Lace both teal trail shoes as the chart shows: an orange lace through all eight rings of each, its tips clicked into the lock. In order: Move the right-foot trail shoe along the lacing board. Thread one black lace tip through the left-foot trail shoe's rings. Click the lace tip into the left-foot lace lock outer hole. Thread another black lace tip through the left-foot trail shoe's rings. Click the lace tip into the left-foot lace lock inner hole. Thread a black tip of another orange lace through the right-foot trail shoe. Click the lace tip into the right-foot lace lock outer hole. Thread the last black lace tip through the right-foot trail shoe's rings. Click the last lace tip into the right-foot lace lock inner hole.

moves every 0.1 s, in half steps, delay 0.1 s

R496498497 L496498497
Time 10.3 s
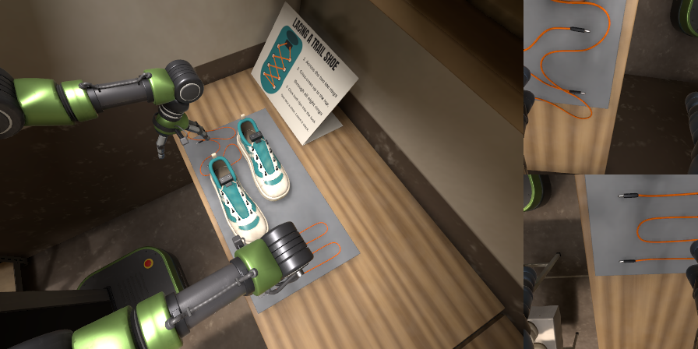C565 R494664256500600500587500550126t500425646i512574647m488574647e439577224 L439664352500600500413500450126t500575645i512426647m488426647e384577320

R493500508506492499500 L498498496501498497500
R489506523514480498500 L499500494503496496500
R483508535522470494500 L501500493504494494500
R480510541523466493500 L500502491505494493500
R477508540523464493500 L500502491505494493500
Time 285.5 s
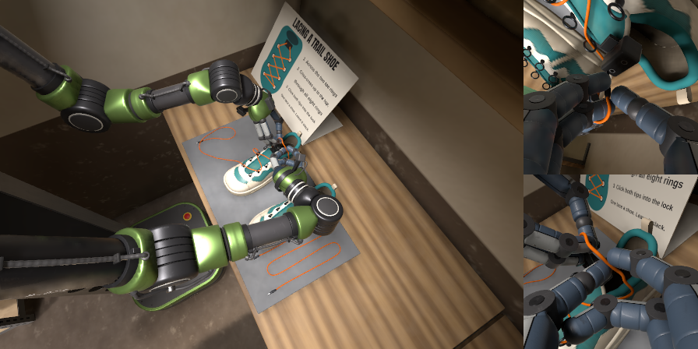C565 R518657341500540592598519492000t500492645i512506645m488479598e455615263 L512655351542579456551519584000t500508645i512492647m488497644e394619352

L496498502501500502500
hold
hold
Lt500503501i500497500m500497502
Lm500497500
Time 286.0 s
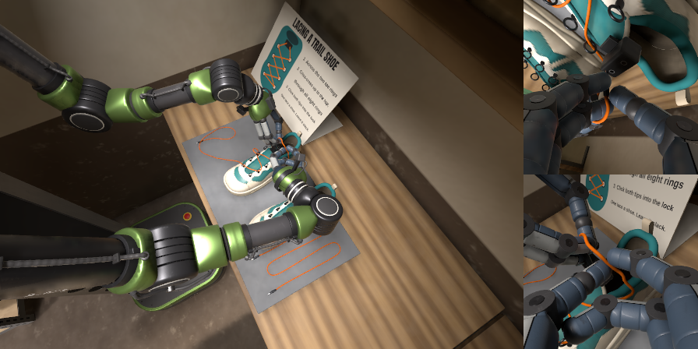C565 R518656341500540592598519492000t500492645i512506645m488479598e455615263 L512655351541580457551519584000t500508645i512491647m488496644e394619352

hold
L497498499t500501500i500497500m500497500
Li500497500m500496500
hold
Li500497500m500496501
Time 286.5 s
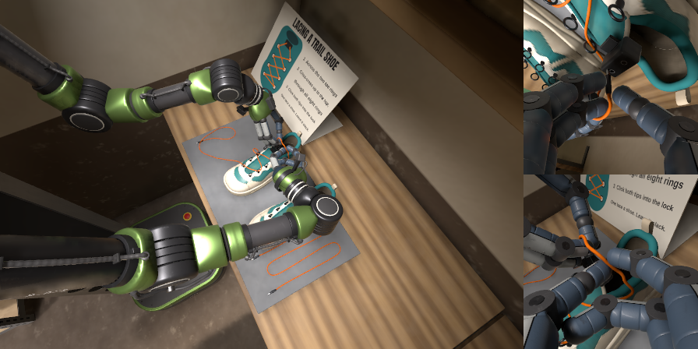C565 R518656341500540592598519492000t500492645i512506645m488479598e455615263 L512655351541580457551519584004t500510646i512487647m488491644e394619352

Li500497500m500495501
Li500497500m500495501
Li500497500m500496501
Lm500496501
Lm500496501
Lm500496500
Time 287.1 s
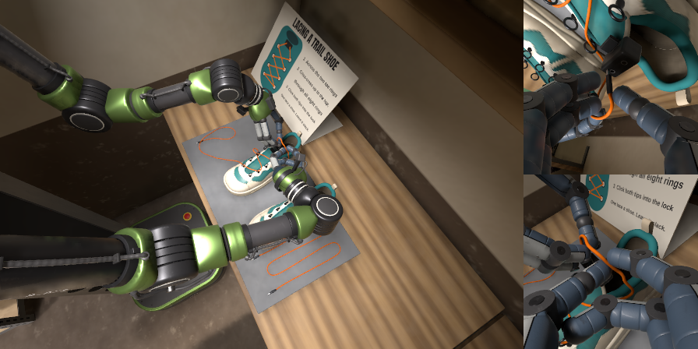C565 R518656341500540592598519492000t500492645i512506645m488479598e455615263 L512655351541580457551519584009t500510646i512483647m488485646e394619352

Lm500496500
Lm500496500
R498500496 Lm500495500
L498498501497498499500m500495500
R499500494 L496498502488490497500m500495500
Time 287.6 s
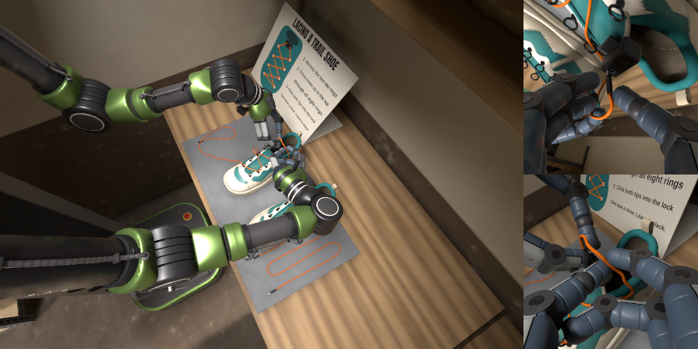C565 R518657340500540592598519492000t500492645i512506645m488479598e455615263 L512655351541580457551519584013t500510646i512482647m488478646e394619352

R498500492 L495496503476482496500m500495501
R498500492 L491494504466476494500m500495501
R498500492 L491492504464476495500m500496500
R498500492 L493492503462474496500
R498500492 L493494503462474496500
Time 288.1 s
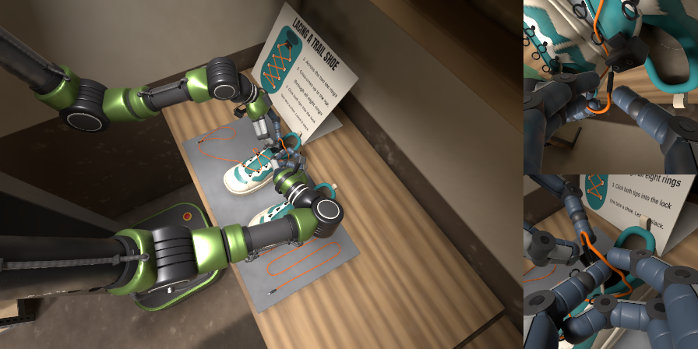C565 R518657339500540592598519492000t500492645i512506645m488479598e455615262 L511654351549571450542532585016t500510646i512482647m488472647e391620353

R497500495 L493496503462474496500
L493496503465476497500
L495496503474484497500
hold
hold
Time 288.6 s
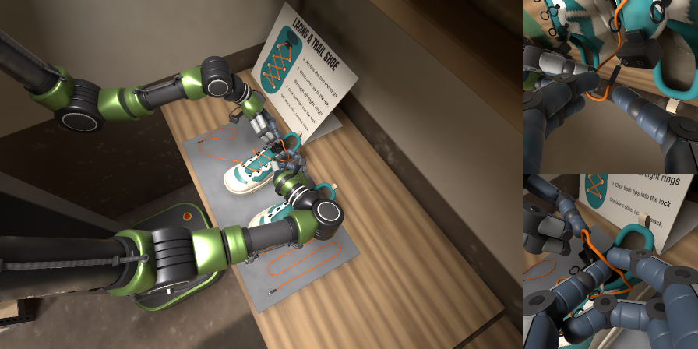C565 R518657338500540592598519492000t500492645i512506645m488479598e455615262 L511653352560556443528552580016t500510646i512482647m488471646e387621354

hold
L502500499488500503500
L505502502478500509500
L510502502471500509500
L509502500473500509500
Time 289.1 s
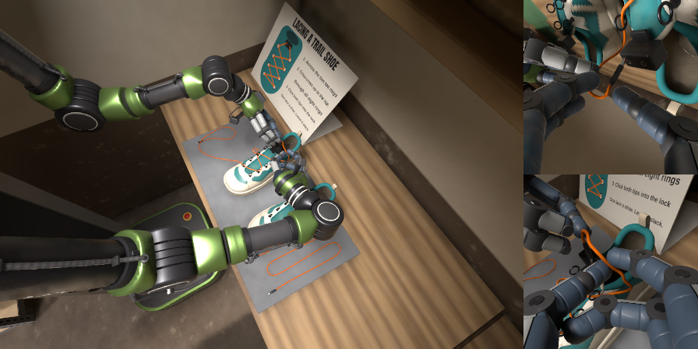C565 R518657338500540592598519492000t500492645i512506645m488479598e455615262 L511653352560551438526561575016t500510646i512482647m488471646e390620355

L508500498480500505500
L505500496
L504498494
L503498492
hold
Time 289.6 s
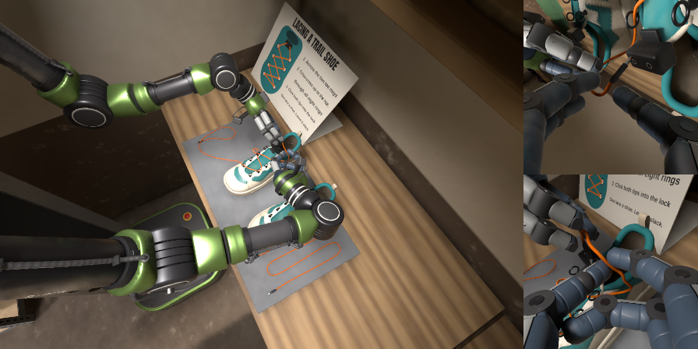C565 R518657338500540592598519492000t500492645i512506645m488479598e455616262 L513654351558546433524569568016t500510646i512482647m488471646e392620356

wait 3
Lt500497499i500504499
hold
Li500504499
Li500504500
Li500504500
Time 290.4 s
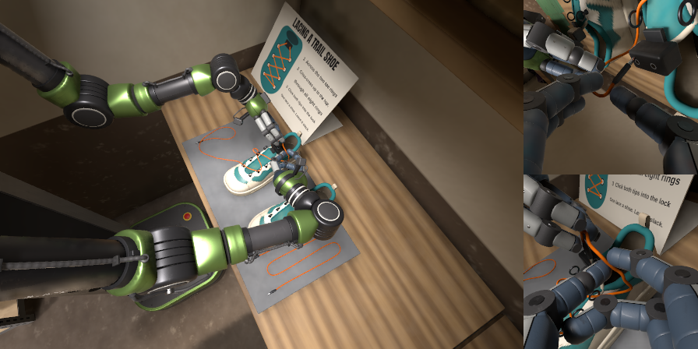C565 R518657338500540592598519492000t500492645i512506645m488479598e455616262 L514654351558546433524569568012t500508645i512486646m488471646e393620356

Li500504500
Li500505499
Li500505499
Li500505498
Li500504499
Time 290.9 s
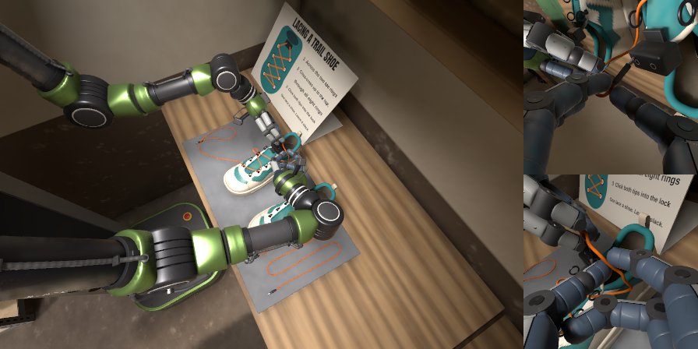C565 R518657338500540592598519492000t500492645i512506645m488479598e455616262 L514654351558546433524569568009t500508645i512492645m488471646e393620356

hold
hold
R498502501504498485500 L498496501
R497504504506496471500 L497492499502500499500
R498506505510494460500 L499490498510500497500
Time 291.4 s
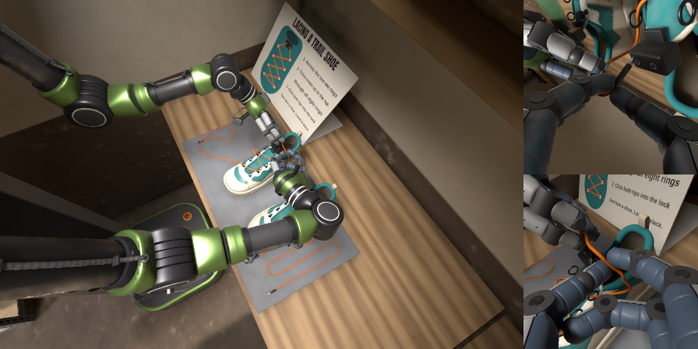C565 R519658338502538592599512493000t500492645i512506645m488479598e455616262 L514653351558546433524569568008t500508645i512494645m488471646e393620356

R497504508510492457500 L497492495520500495500
R499504507510490457500 L498494492530500492500
R499504507509490458500 L498494492531500492500
R500502504506492471500 L499496494523500493500
L498496496
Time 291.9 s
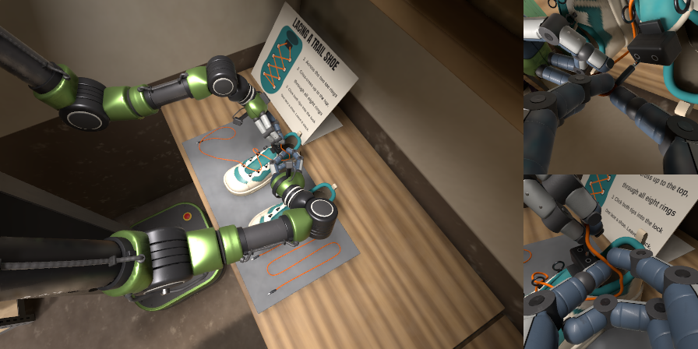C565 R519659340506531595599485499000t500492645i512506645m488479598e453616262 L514652350560554441526556579008t500508645i512494645m488471646e391620354

hold
hold
hold
hold
L497500499
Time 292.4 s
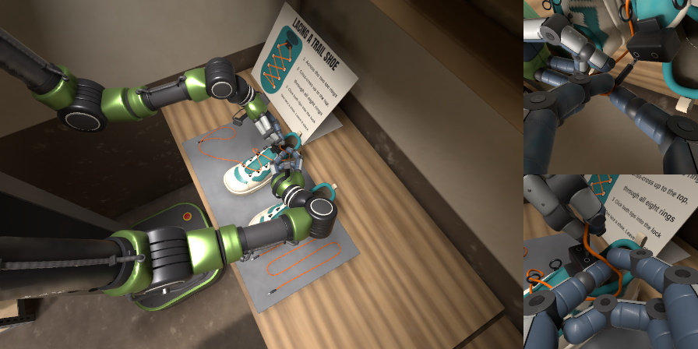C565 R519659340506530595598481500000t500492645i512506645m488479598e453616262 L514652350561555443527553580008t500508645i512494645m488471646e390620353

L498502496
hold
hold
hold
L497498499
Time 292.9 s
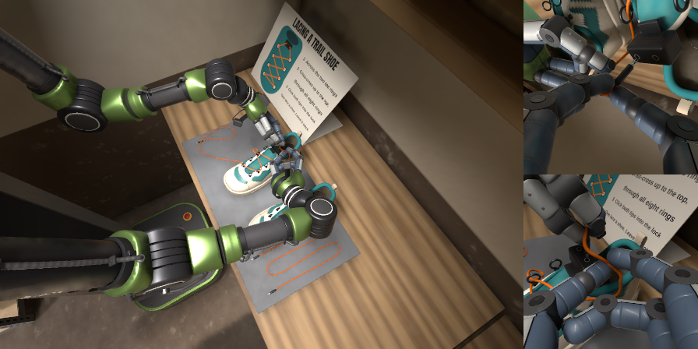C565 R519659340506530595598481500000t500492645i512506645m488479598e453616262 L514653349561555443527553580008t500508645i512494645m488471646e390620353

hold
hold
hold
L497500499
L496500497
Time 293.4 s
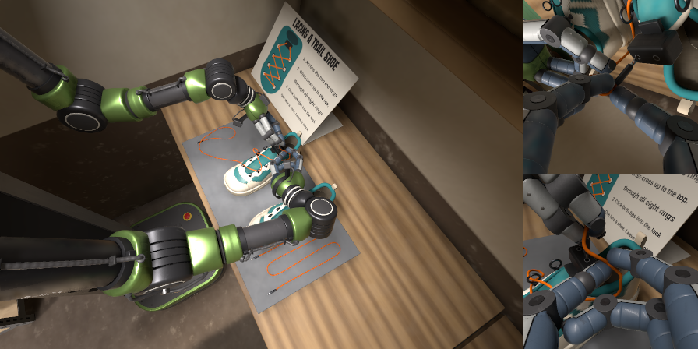C565 R519659340506530595598481500000t500492645i512506645m488479598e453616262 L514653349561555443527553580008t500508645i512494645m488471646e390620353

hold
hold
hold
hold
hold
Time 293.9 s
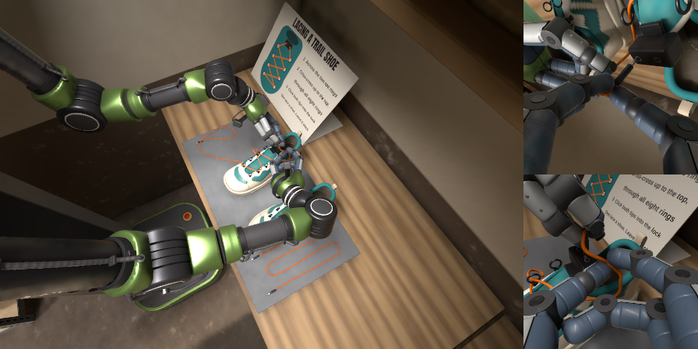C565 R519659340506530595598481500000t500492645i512506645m488479598e453616262 L514653349561555443527553580008t500508645i512494645m488471646e390620353

hold
L500498500
L500500500
hold
L498502501
L497502499
